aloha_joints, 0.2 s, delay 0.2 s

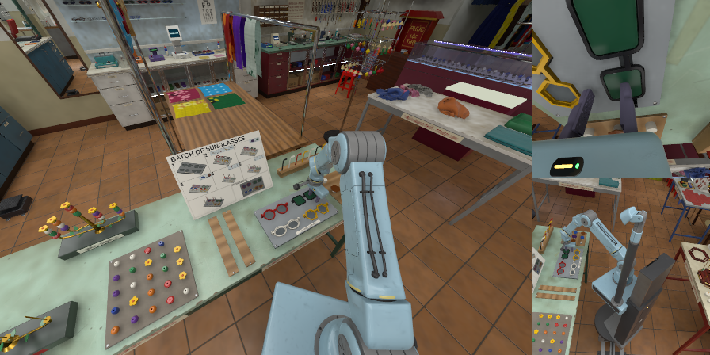R joints -14 53 -2 91 -9 42 46, 614 131 20, 0 0 -100, 70 71 0, 40. Torso joints 550. Base. Head 15 46. Camera 16 205 713, 67 18 -72, 26 -97 0
[-0.248, 0.922, -0.026, 1.587, -0.153, 0.731, 0.794, 0.56, 0.550, 0.000, 0.000, 0.000, 0.258, 0.802]

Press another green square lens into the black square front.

[-0.249, 0.952, -0.027, 1.576, -0.149, 0.715, 0.799, 0.56, 0.549, 0.000, 0.000, 0.000, 0.256, 0.802]
